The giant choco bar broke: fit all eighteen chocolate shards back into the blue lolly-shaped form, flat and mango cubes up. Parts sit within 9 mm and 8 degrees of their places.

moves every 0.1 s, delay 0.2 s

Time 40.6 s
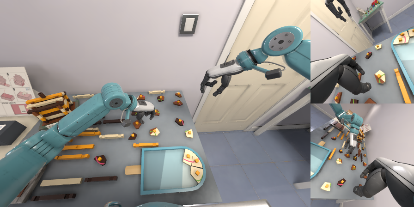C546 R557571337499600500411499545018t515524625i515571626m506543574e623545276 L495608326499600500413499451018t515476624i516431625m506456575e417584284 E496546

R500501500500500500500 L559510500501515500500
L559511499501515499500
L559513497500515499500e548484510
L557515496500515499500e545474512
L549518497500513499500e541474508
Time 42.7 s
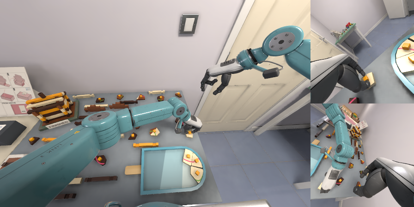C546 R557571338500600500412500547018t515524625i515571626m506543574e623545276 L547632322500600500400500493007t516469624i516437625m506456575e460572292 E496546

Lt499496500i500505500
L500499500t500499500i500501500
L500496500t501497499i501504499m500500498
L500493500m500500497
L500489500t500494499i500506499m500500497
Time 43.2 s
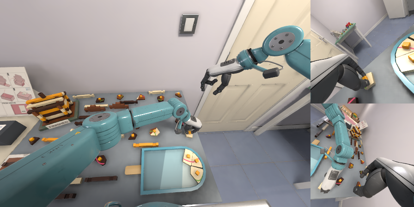C546 R557571338500600500412499547018t515524625i515571626m506543574e623545276 L547632322500600500400500493003t515467625i516440626m506456575e460572292 E496546

L500485499m500500497
L499479496500502500500m500500497
L497475489500507500500i501505498m500500497
L494477475500516500500
L490483461500525500500
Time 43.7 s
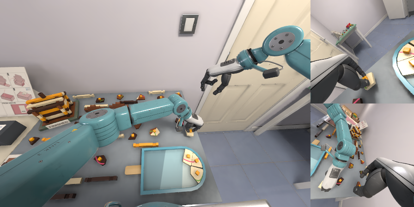C546 R557571338500600500412499547018t515524625i515571626m506543574e623545276 L547624320500600500400500495002t515466625i516441626m506456570e457568294 E496546

L488489453500530500500e489499503
L488493450499532500500
L488496449499533500500
L488499448499533500500
L488502448499533501500
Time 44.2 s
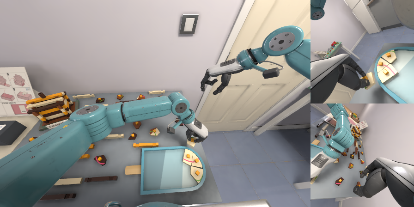C546 R557571338500600500412499547018t515524625i515571626m506543574e623545276 L542616299500600500409500542002t515466625i516441626m506456569e452569295 E496546

L488504449499533501500
L489506454500530500500e509504497
L491508460500525500500
L494509472499517500500
L496509484499510500500e506510493
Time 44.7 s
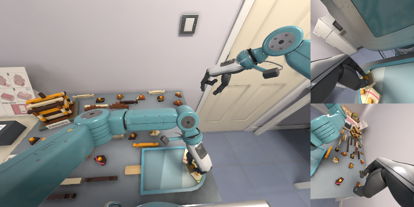C546 R557571338500600500412500547018t515524625i515571626m506543574e623545276 L536618273501600501446500584002t515466625i516441626m506456569e455571293 E496546

L498506493
hold
L500500500500500501500
hold
hold
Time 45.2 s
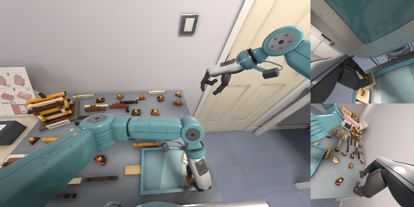C546 R557571338500600500412500547018t515524625i515571626m506543574e623545276 L534621267500600500457500591002t515466625i516441626m506456569e457574292 E496546

L498504502500499500500t501495498
L496508503
L497510502500499500500
L499509500
L500509500
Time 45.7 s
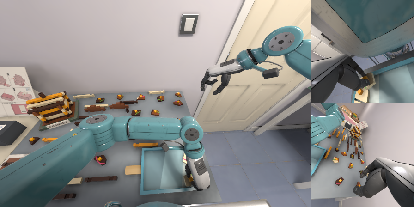C546 R557571338500600500412500547018t515524625i515571626m506543574e623545276 L533623268500600500457500590002t515466624i516441626m506456569e456575291 E496546

L501508500
L502507500
L503505499
L503504498
L503503498
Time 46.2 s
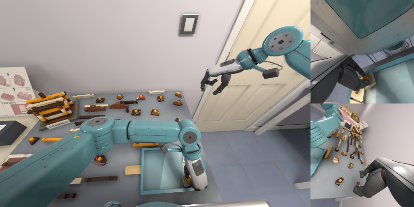C546 R557571338500600500412500547018t515524625i515571626m506543574e623545276 L534627268500600500456500590002t515466624i516441626m506456569e456577290 E496546

L502502499
hold
hold
Lt501496499i500503499
L500499500500500499500t500499500i500501500
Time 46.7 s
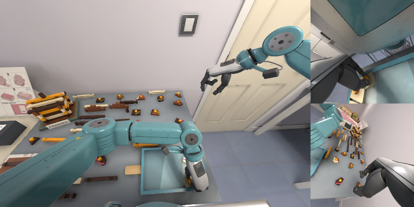C546 R557571338500600500412500547018t515524625i515571626m506543574e623545276 L535629267500600500457500590002t515466624i516441626m506456569e457578290 E496546

L500498500t500501500i500499500
L500497500t500501500i500499500
L500493500t500502500i500498500
L500488500t500502500i500497500
L500477500t500505500i500494500m500500501
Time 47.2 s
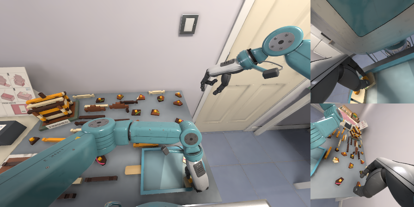C546 R557571338500600500412500547018t515524625i515571626m506543574e623545276 L535627267501600500457500590005t515468625i516439626m506456569e457577290 E496546

L500467500t500508500i499491500m500500502
L500462500m500501503
L500463500m500501503e501476511
L500472500m500500502e501475511
L500483500m500500502e500482507
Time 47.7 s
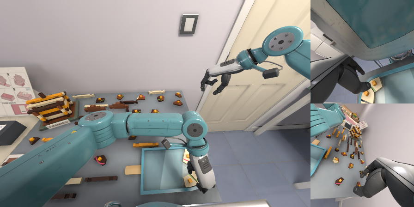C546 R557571338500600500412500547018t515524625i515571626m506543574e623545276 L535611267501600500456500590017t515476625i515430626m506457571e457569294 E496546

L500492500
Lm500499502
Lm500499501
hold
hold
B500501503
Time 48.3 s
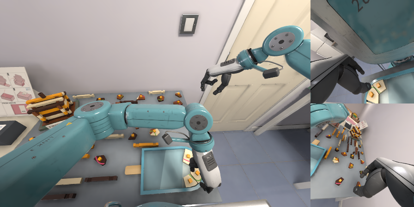C546 R557571338500600500412500547018t515524625i515571626m506543574e623545276 L535606267501600500457500590019t515476625i515429626m506456574e457564296 E496546

B500505514
L499500500 B500512528
B501518542
B501523554
B501526563
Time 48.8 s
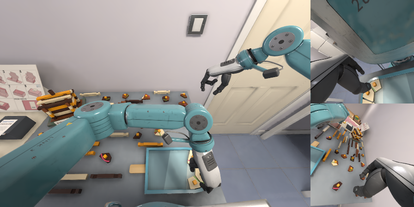C546 R557571338499600500412499547018t515524625i515571626m506543574e622545276 L535606267500600500456500590019t515476625i515429626m506456574e457564296 E496546

B500528568
B500529570
B500529570
B500527566
B501524558
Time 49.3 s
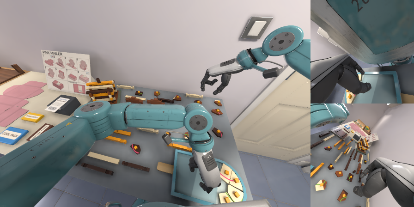C546 R557571338500600500412500547018t515524625i515571626m506543574e623545276 L535606267501600500456500590019t515476625i515429626m506456574e457564296 E496546

B501520548
R501500500 B500515536
B500509522
B500503508
hold
